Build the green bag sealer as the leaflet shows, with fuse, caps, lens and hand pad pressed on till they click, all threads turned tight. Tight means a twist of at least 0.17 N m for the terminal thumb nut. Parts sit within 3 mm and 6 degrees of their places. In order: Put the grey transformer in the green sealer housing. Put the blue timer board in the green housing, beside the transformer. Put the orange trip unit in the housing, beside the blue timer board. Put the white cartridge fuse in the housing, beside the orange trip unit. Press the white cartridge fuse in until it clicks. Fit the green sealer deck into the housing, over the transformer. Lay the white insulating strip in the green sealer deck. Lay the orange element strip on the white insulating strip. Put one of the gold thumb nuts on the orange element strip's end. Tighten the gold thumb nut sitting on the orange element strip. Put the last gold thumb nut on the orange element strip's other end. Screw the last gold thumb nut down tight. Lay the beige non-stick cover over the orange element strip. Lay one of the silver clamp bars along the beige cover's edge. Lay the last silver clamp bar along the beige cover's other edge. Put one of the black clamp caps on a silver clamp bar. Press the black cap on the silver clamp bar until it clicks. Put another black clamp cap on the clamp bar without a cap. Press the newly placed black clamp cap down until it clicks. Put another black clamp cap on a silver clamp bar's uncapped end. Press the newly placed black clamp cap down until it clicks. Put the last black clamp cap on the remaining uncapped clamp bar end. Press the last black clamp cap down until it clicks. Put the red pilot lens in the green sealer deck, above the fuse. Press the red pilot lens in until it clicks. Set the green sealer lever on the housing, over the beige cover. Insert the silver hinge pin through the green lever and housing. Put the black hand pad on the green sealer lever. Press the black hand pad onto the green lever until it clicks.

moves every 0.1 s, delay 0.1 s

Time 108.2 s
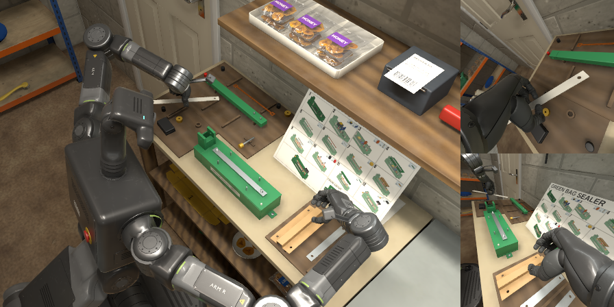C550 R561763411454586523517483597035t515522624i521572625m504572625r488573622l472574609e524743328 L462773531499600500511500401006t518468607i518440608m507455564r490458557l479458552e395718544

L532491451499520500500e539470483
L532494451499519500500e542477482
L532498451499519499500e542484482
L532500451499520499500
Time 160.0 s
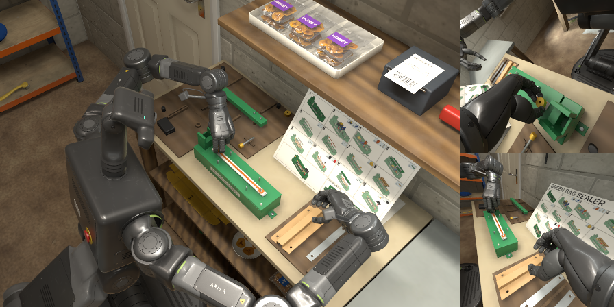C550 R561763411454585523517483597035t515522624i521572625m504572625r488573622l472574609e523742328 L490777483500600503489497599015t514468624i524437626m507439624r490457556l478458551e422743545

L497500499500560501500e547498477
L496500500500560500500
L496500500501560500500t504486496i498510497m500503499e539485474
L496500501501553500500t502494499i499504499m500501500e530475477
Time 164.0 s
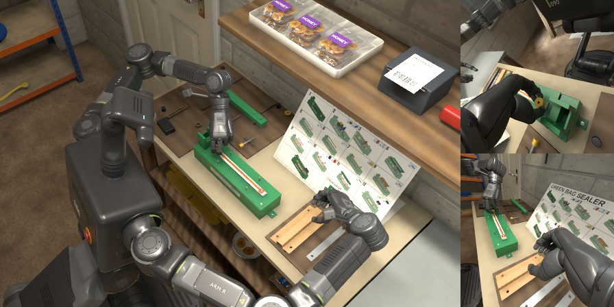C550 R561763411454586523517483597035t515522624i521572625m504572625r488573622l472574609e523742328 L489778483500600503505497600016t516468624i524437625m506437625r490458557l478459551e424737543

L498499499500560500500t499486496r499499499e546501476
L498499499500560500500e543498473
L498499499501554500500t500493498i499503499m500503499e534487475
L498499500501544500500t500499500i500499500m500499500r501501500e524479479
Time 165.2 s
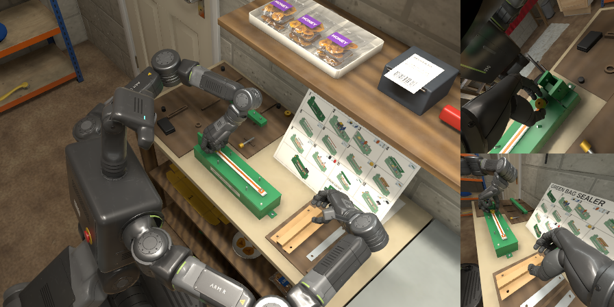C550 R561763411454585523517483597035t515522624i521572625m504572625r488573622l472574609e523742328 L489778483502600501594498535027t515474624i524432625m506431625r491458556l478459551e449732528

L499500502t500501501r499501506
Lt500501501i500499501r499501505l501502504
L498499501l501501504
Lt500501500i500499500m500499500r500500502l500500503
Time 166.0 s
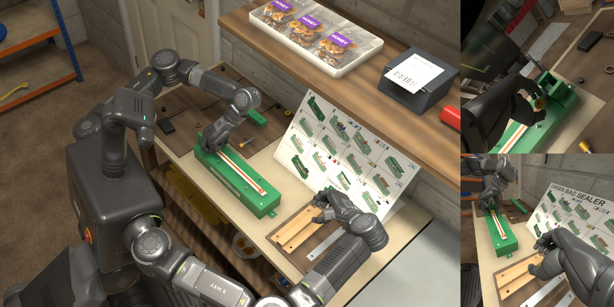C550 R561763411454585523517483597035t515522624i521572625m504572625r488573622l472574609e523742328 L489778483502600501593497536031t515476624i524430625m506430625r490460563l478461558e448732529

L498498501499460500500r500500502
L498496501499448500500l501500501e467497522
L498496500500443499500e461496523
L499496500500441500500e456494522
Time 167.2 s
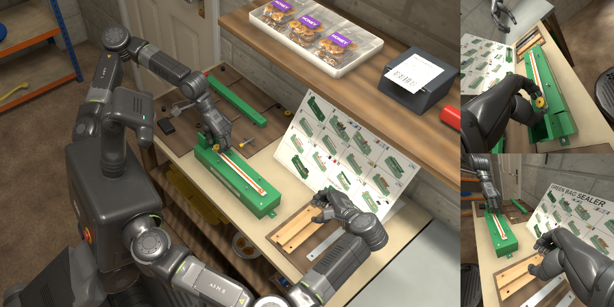C550 R560763411454586523517483597035t515522624i521572625m504572625r488573622l472574609e523742328 L488777484498600502420497560031t516477624i524430625m506430625r490460566l479461560e409719543

L499500499499459500500
L497501498500459500500t504497500i500503500m501502500e511486492
L496502498501456500500t506496501i500508500m501508500e523500496
L498502500501452499500i500504500m500509500e534505495
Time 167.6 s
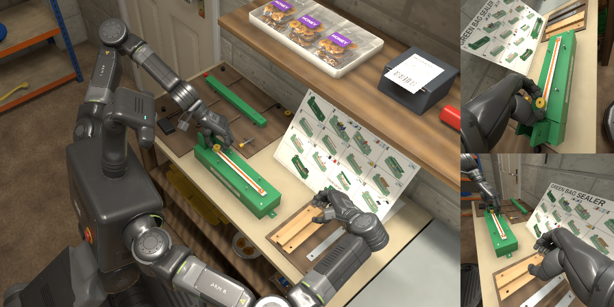C550 R561763411453585523517483597035t515522624i521572625m504572625r488573622l472574609e523742328 L489778483496600500400496509027t514473624i524432625m506431625r490460566l479461560e409710539

L500501501500455499500i500505500m500504500
L500501501500463500500t500496500i499499500m500499500
L499499500500484500500t500496499i499502500m500502499l500500499
L498499500500508500500t501490497i499505499m500505498r500500497l500500497
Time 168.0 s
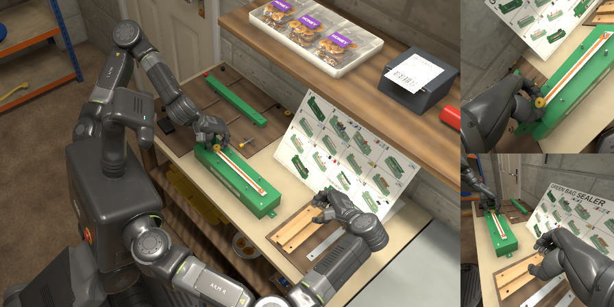C550 R561763411453585523517483597035t515522624i521572625m504572625r488573622l472574609e523742328 L489778483497600499411497455020t515470625i524435626m507435625r490460566l479461560e421709536

L498499501500530500500t502493498i500505499m500504499e476513514
L499499501500542500500r500500497
L499499500500547500500t500492497i499505498m499504498r500500497l501499498
L499500500499547500500t499490497i499506498m499505498l501499498
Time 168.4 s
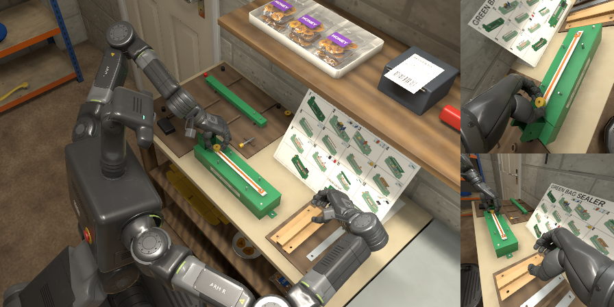C550 R561763411454586523517483597035t515522624i521572625m504572625r488573622l472574609e523742328 L489778484497600500400497495018t516469624i524436626m507437625r490460563l479460557e414713540

L499499500499545500500t499489497i499507498m500506498r500500497l501499498
L499499500499542500500t500488496r500500497l500500498e495513505
L499499500500541499500t500487496i498508498m500506498l500500498
L498499500500542499500t500492498i499505499m500504499r500499497l500500498
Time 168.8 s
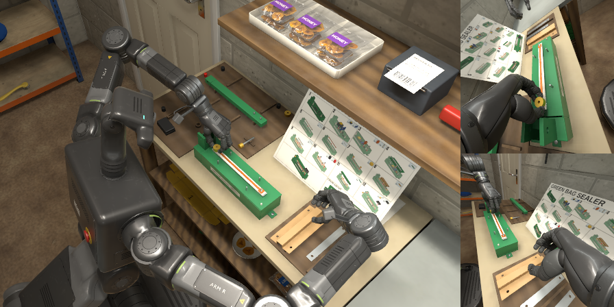C550 R561763411454585523517483597035t515522624i521572625m504572625r488573622l472574609e523742328 L489778484497600502415496553016t515468624i524436625m506437625r490460559l479460554e408721544

L498499500500545500500l500499498e518519502
L498499500500549500500
L498500499500554500500i499506498m500505498r500499499l500499499e535516495
L498500499500558500500t500491497m500506498
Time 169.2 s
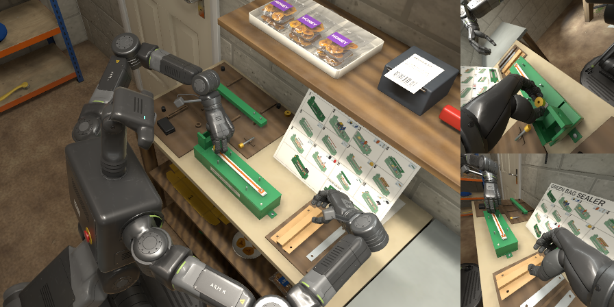C550 R561763411454585523517483597035t515522624i521572625m504572625r488573622l472574609e523742328 L489778484499600503464497593017t515468624i524436625m506436625r490459557l478459552e415728545

L497499500500560500500t501489497i499507498r499499499e549510484
L497499500500560500500i499506498r499499499l500500499
L497499500500560500500t502486496m500506498e546502477
L497499500501560500500r500499500
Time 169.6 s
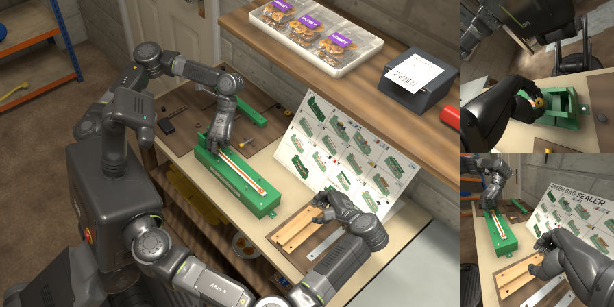C550 R561763411453585523517483597035t515522624i521572625m504572625r488573622l472574609e523742328 L489778483502600502543497590016t514469624i524438625m506437625r490458556l478458551e432733539

L497499501501554500500t501492498i499503500m500503499e538500475
L497499501501543501500t500499500i500500501m500499500r500501500e526491479
L497499501501524500500t500501500i500499500r500501500l500500501e513486487
L498499501501498500500t500501500i500498500m500498500
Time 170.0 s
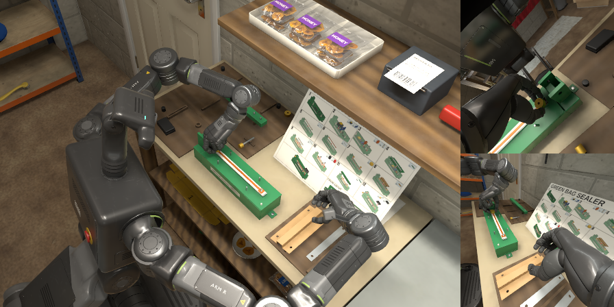C550 R561763411454585523517483597035t515522624i521572625m504572625r488573622l472574609e523742328 L489778483502600500588498547018t514471624i524438625m506438625r490458556l478458551e446732530

L499499501501474500500t500500499i500497499m500497500e487496509
L499497502501455500500t500501499i500496500m500496500
L499496501501445499500t500504499i500495500m500495500r500501502l500500501
L498496501500440499500t500504500r500501506l501502505
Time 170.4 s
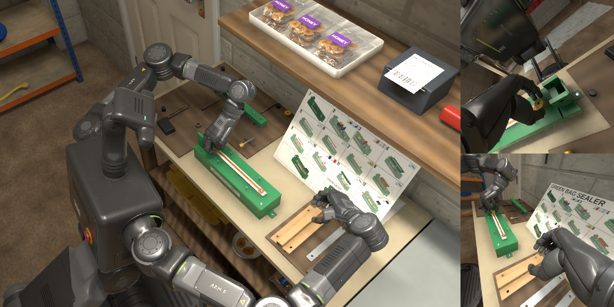C550 R561763411454585523517483597035t515522624i521572625m504572625r488573622l472574609e523742328 L489778483501600502574497567023t514472624i524435625m506434625r490458556l478458551e442729533

L499497501500440499500i500497500r500501505l501501503
L499498501500440499500l501503504e453492518
L499498500499441499500t501500500r500500502l501501503
L499499500499443499500r500500502l501501504e457484509
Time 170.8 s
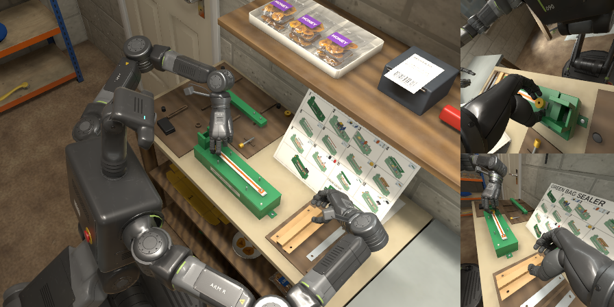C550 R561763411454585523517483597035t515522624i521572625m504572625r488573622l472574609e523742328 L489777484499600504501496600030t513476624i524431625m506431625r490460561l478460555e425728542

L497500501499446499500t504503501r500500502l500500502
L497499502500451499500t504504501r500500502l500500502
L498499501500455499500t501501500r500500502e481474495
L500499500500457499500r500500502
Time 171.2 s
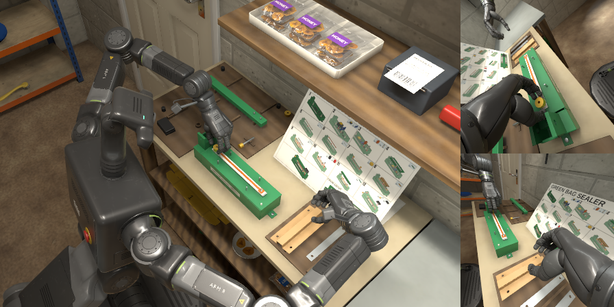C550 R560763411454586523517483597035t515522624i521572625m504572625r488573622l472574609e523742328 L488777484497600502427497569031t516476624i524430625m506431625r490460564l478461559e410721544

L500499499500458499500t499500500
L498500499499458500500
L496502498500457500500t505496501i500504500m500504500e516494494
L496503498501453500500t504498501i500509500e528505497
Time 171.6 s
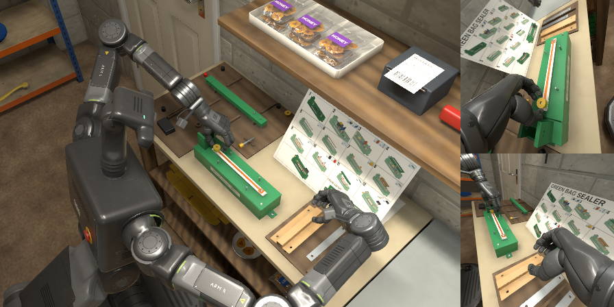C550 R561763411453585523517483597035t515522624i521572625m504572625r488573622l472574609e523742328 L489777484497600500402497518026t513472623i524430625m506431625r490460566l479461560e408711540

L499501500500452499500t501501500m500504500e536504493
L500500501500458499500i500498500m500504500
L499500501500467500500t500503500m500504500
L498500500500482500500t500501500i499499500m500502500
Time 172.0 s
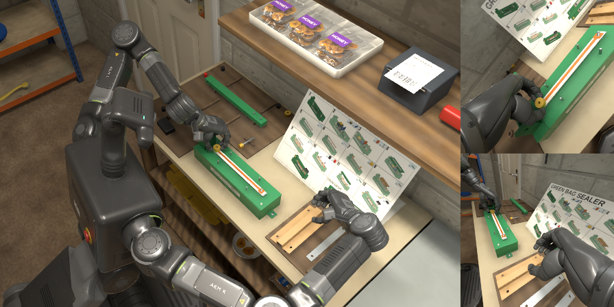C550 R561763411454585523517483597035t515522624i521572625m504572625r488573622l472574609e523742328 L489778484498600499409497459023t515473624i524435625m506436625r490460566l479461560e420711537

L499499500500493500500t501495499i499505499m500500499l500500499
Lt501490498i499509499m500502498r500500497l501500498
Lt501485496i499510498m500505497l501500497
Lt501490498i499507499m500504499r500500497
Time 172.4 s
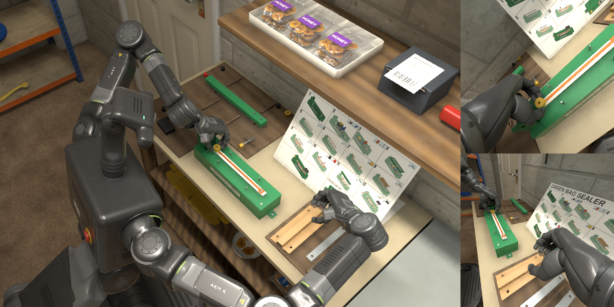C550 R561763411454585523517483597035t515522624i521572625m504572625r488573622l472574609e523742328 L489778484498600499414497449018t515470623i524436625m506438624r490460564l479461558e424709535

L498499500500508500500t501490498i499508498r500500497l501500497
L498499500500519500500t501492498i499507498m500502500r500500497
L498499500500531500500l501499498e474513515
L499500500500542500500r500500497l500500498e469514515
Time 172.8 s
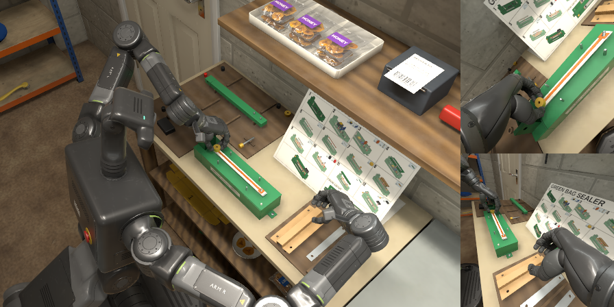C550 R561763411453585523517483597035t515522624i521572625m504572625r488573622l472574609e523742328 L489778483497600499407497464017t515469624i524437626m506438624r490460561l479461555e421711537

L499499500500547500500t501491498i499508498m500504499l500500498
L498499500499546500500t501489497i498509497m500504498r500499497l500500498e474517513
L498500500499544500500t501488496m500505498l500499498
L498500500499543500500t501489497e494515506
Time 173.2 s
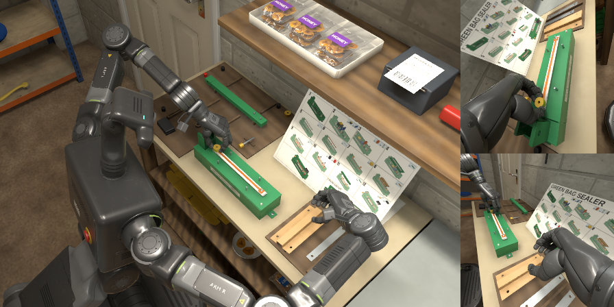C550 R561763411454586523517483597035t515522624i521572625m504572625r488573622l472574609e523742328 L489778484497600501402497518016t515469624i524436626m506438624r490460558l479461553e410717542

L498499500500543500500r499499499l500499499
L498499500500542499500l500499499
L498500500500544500500e518519502
L498500500500548500500r500498499l500499499
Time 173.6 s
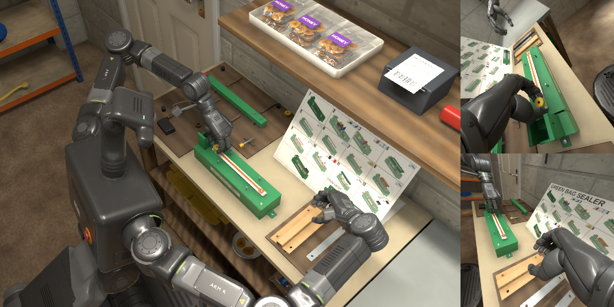C550 R561763411454585523517483597035t515522624i521572625m504572625r488573622l472574609e523742328 L489778484498600502433497574016t515469624i524436625m506438624r490459557l478459551e410723545

L498500500500554500500
L497500500500558500500e542515491
L497500500500559500500
L497499500500560500500e548506481
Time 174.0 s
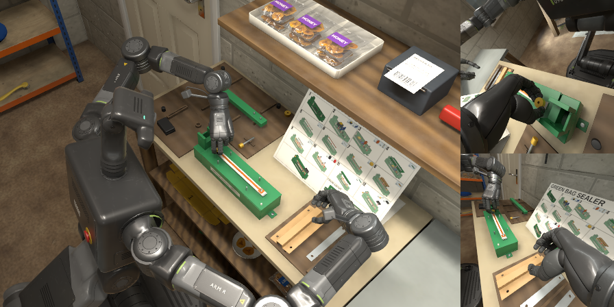C550 R561763411453585523517483597035t515522624i521572625m504572625r488573622l472574609e523742328 L489778483500600503501497600016t514469624i523437625m506438624r490457556l478458550e422730543

L497500500500560500500
L497500501501560500500e545501474
L497499501501556500500t502493498i500505499m500503499
L498499501501545500500t500498500i500501500m501500500e528497479
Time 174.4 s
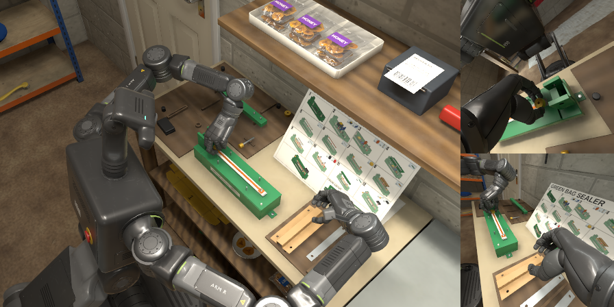C550 R561763411454585523517483597035t515522624i521572625m504572625r488573622l472574609e523742328 L489779483502600501567498574016t514470624i523438625m506439624r490457556l478458550e440733535

L498499501501527500500t500500499i500499500m500499500e517490485
L498499502502501500500t500500499i500497500m500497500e501486496
L498498501501476500500t500501500i500497500m500497500e488491507
L499497501501456500500t500501500i500496500m500497500
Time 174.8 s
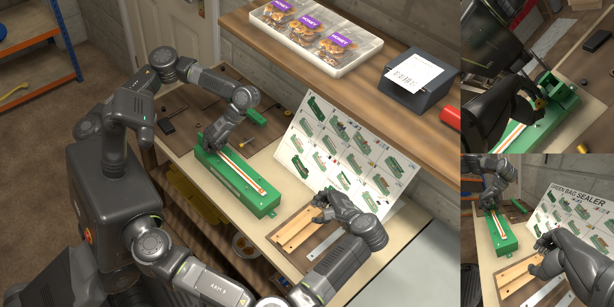C550 R561763411454585523517483597035t515522624i521572625m504572625r488573622l472574609e523742328 L489778483502600501588497547021t514472624i524436625m506437624r490457556l478458550e447730530

L499496501500445500500t500503500i500496500m500496500
L499497501500441499500
L499497501500440499500t500501500i500498500r500501501l500501501e453496523
L499498500500440499500t501501500m500498500r500501502l501503503
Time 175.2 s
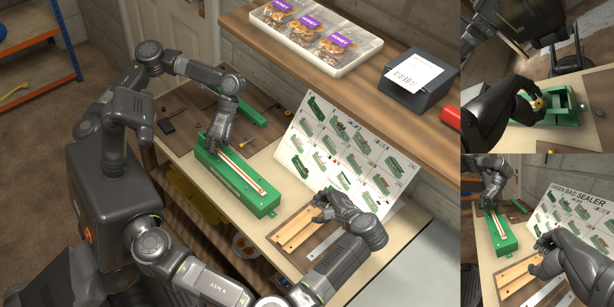C550 R561763411453585523517483597035t515522624i521572625m504572625r488573622l472574609e523742328 L489778484501600503533497594028t514475624i524432625m506433624r490457556l478458550e434730538

L499498500500441499500t501501501i500499500m500498501r500502506l500501504e454489514
L499498500500443499500r500501504l501501503
L498499501499446499500t503503501l500500502e463479503
L498499502499451498500t503504501r500500502l500500502
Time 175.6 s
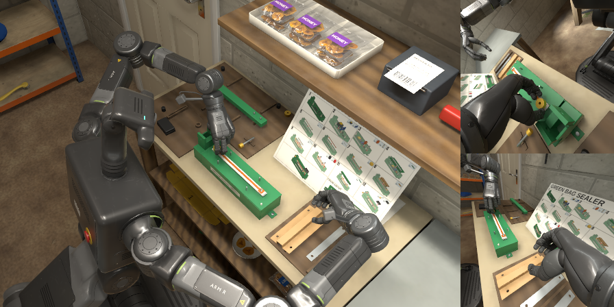C550 R561763411453585523517483597035t515522624i521572625m504572625r488573622l472574609e523742328 L489777483498600504455496589028t514474624i524431625m506430625r490459561l478460554e417725543

L499499501499456499500r500500503l500500502
L499499499500458499500t500501500
L499500499500459500500r500500502l501500502
L498500499500460500500t501500500r500500502
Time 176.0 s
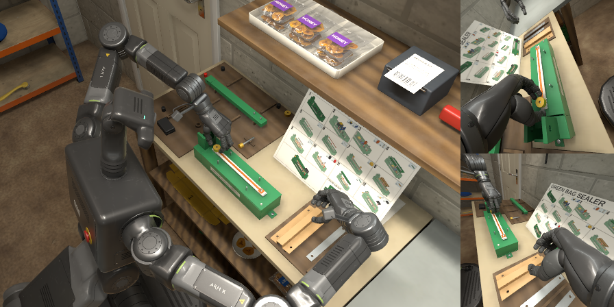C550 R561763411453585523517483597035t515522624i521572625m504572625r488573622l472574609e523742328 L489777484498600502412497547030t512476624i524431625m506430625r490459563l478461557e408715542

L497501498500459500500t504496500i500503500m501504500r500501502l501500503e513489493
L496502498501455500500t504497501i500505500m501505500r500501502e524504498
L498501500500452499500t501496500m500505500e533505495
L500501501500456499500t501496500i500505500m500505500
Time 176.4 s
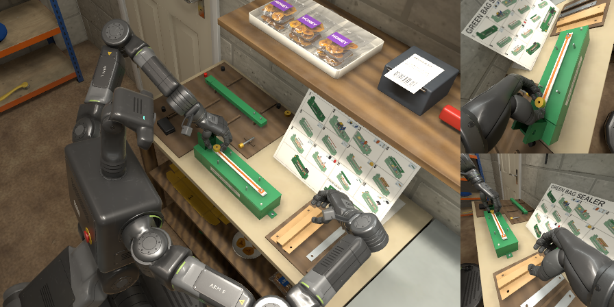C550 R560763411454586523517483597035t515522624i521572625m504572625r488573622l472574609e523742328 L488778483497600500401497490022t515471624i524434625m507434625r490460566l479461560e412711539

L500500501500465499500t500499500i500501500m500501500
L499500500500487500500t501494498i499502499m500502498r500500499l500500499
L498500500500511500500t502487496i499504498m500504497r500500497l500500497
L498499501500531500500t502485495i499507498m499506497e476516515
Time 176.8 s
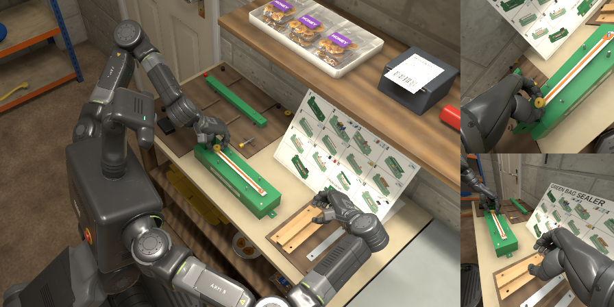C550 R561763411453585523517483597035t515522624i521572625m504572625r488573622l472574609e523742328 L489779483497600499410497457019t515469624i524435625m506436625r490460566l479461559e422709535

L499499501500543500500t501490497i499505499m500504499r500500497l501500497
L499499501500547500500r500500497l501499498e471520515
L499499500500546500500t500490497i499507498m500505499r500500497l501499498
L499499500499544500500t500488497r500500497l500500498
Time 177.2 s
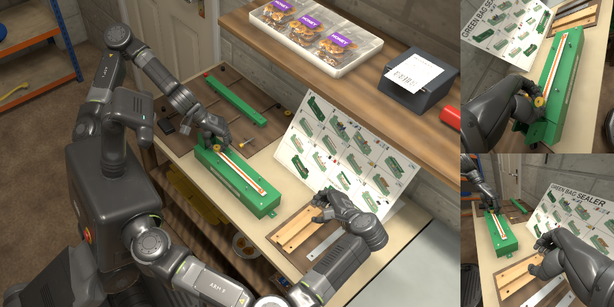C550 R561763411454586523517483597035t515522624i521572625m504572625r488573622l472574609e523742328 L488779484497600501401497513017t516468624i523435625m506436625r490460562l479460556e412716542

L499499499499543500500t499487496r500500497l500500498e496516506
L498499498499543500500t497487496m500503499l500500498
L496500495499543500500t497487496i501511498r500499497l500499498
L495500494499546501500t498490497m500503499l500499498e521519501
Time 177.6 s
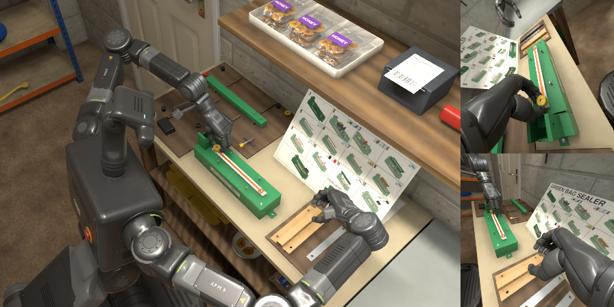C550 R561763412453585523517483597035t515522624i521572625m504572625r488573622l472574609e523742328 L490778485499600503424497565014t515465623i521432626m506441624r490460559l479460553e409722544

L493500493499552502500t502490497i501512497e530518498
L490501492500557503500t503491497i502512497m500503499r499499499l500499499e539517494
L491501495500559502500t507491497e545514489
L492501498500561502500t510491497r500498499e549511484
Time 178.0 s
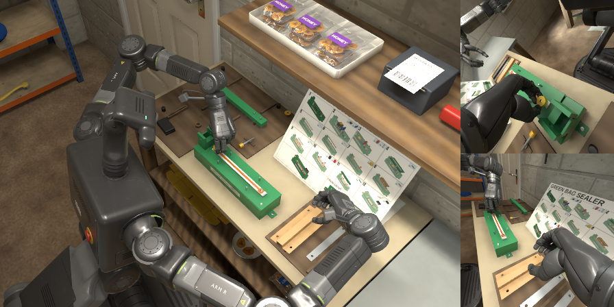C550 R561763411454585523517483597035t515522624i521572625m504572625r488573622l472574609e523742327 L491778484501600504484497599007t508461622i523435626m506443623r490459557l478458551e419729544

L492501500500562502500t512491498e549508480
L492501501500561502500e547506477
L492500502501561502500t513490497e545504474
L493500504501554502500t507495499i499504499e536502476
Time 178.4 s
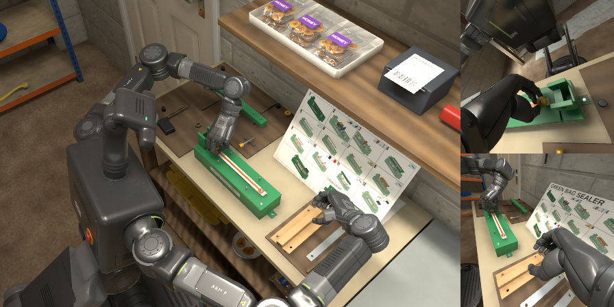C550 R561763411453585523517483597035t515522624i521572625m504572625r488573622l472574609e523742328 L490778482503600501562497578007t507462622i524436625m506444623r490457556l478458551e437732537

L494500505501543502500t500499500i500499500m500499500e525498481
L495500505501528501500t500501500i500498500e515494487
L496500505502514501500i500497500m500498500
Lt504500500i500497500m500498500
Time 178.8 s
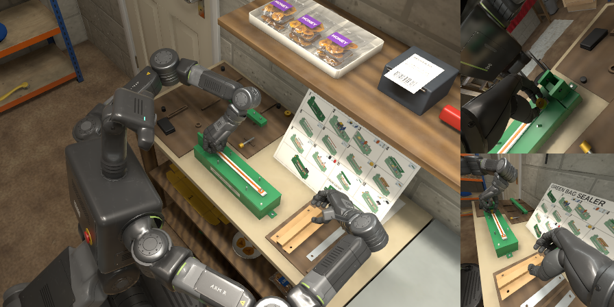C550 R561763411454586523517483597035t515522624i521572625m504572625r488573622l472574609e523742328 L489778482503600500592497539011t504465622i524435625m506442623r490457556l478458551e447732529

L498500503t504500500i500497500m500498500
Lt508507501i500495500m500492501r500501504l500502502
Lt512510501i500497500m501490501l501503503
L498499502500495500500t513510502i500499500m501489502r500503504l500502505
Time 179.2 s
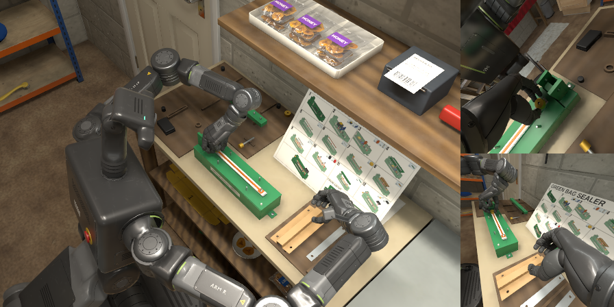C550 R561763411453585523517483597035t515522624i521572625m504572625r488573622l472574609e523742328 L489779483503600501594497535023t507471623i524430625m506435624r490458558l478459552e448731529

L498499500500485500500t509506501m501496501r500501505
L499498500500471500500t501501501m500500501r500501505l500500502e487499510
L499497500500456500500l501500502
L499495501500445500500t497498500e463495523
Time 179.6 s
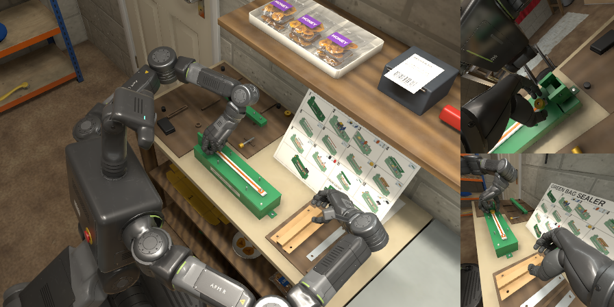C550 R561763411453585523517483597035t515522624i521572625m504572625r488573622l472574609e523742328 L489778483502600502581497559033t517478624i524430625m507429625r491460564l478461556e445731531

L498496500500441499500r500500502l500500502e457496524
L498497500500441499500l500500502e454495522
L499499500500441499500
L499499500499441500500e455490514
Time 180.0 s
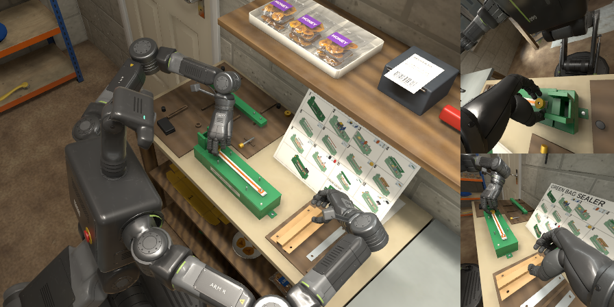C550 R561763411454585523517483597035t515522624i521572625m504572625r488573622l472574609e523742328 L489778484500600504513496599031t515476624i524430625m506430626r491460566l479461559e430729540

L499499500499443500500t501500500
L497499501499446499500e463479503
L497499502500451498500t504505501e469471498
L498498501500456499500t501502500
